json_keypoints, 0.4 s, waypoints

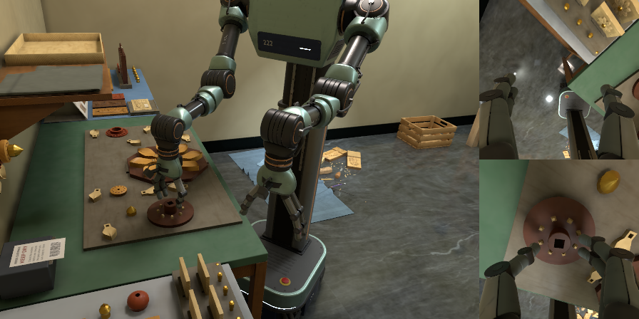R 586 -132 69, 0 0 -100, -17 -98 0, 59, tips 0 -38 146, 12 38 147, -12 38 147. L 656 238 191, 0 0 -100, 0 -100 0, 126, tips 0 75 145, 12 -74 147, -12 -74 147. Base. Camera 1312 516 720, -77 -44 -47, -52 85 5
{"right": {"points": [586.3, -131.9, 188.7, 592.6, -93.2, 68.6, 578.9, -171.1, 68.8], "thumb": [0.0, -38.5, 145.6], "index": [11.5, 37.6, 146.8], "middle": [-11.5, 37.8, 146.9]}, "left": {"points": [656.3, 237.6, 310.5, 656.1, 164.7, 190.5, 656.0, 310.8, 190.6], "thumb": [0.0, 75.1, 145.4], "index": [11.5, -74.1, 146.5], "middle": [-11.5, -74.1, 146.5]}, "base": [0.0, 0.0, 0.000]}

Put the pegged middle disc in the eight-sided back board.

{"right": {"points": [585.1, -132.4, 178.9, 591.6, -96.3, 58.9, 578.7, -168.3, 58.9], "thumb": [0.0, -36.8, 145.6], "index": [11.5, 35.9, 146.8], "middle": [-11.5, 36.0, 146.9]}, "left": {"points": [655.8, 237.2, 311.3, 655.7, 164.2, 191.2, 655.7, 310.3, 191.3]}, "base": [0.3, 0.3, 0.000]}
